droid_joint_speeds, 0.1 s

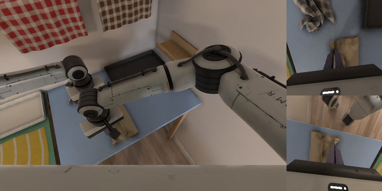R joints 79 -13 -108 84 81 -73 66, 310 135 33, 0 1 -100, -56 83 1, 2. L joints 65 46 -85 102 68 -81 -89, 444 222 33, 3 3 -100, 56 -83 0, 7. Torso joints 376. Base. Head 0 56. Camera 141 0 573, 56 0 -83, 0 -100 0

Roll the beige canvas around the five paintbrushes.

[0.00, 0.03, 0.00, 0.02, 0.00, 0.00, -0.01, 1.00, 0.00, 0.00, 0.00, -0.01, 0.00, 0.00, 0.00, 0.95, 0.000, 0.000, 0.000, 0.00, 0.00, 0.00]
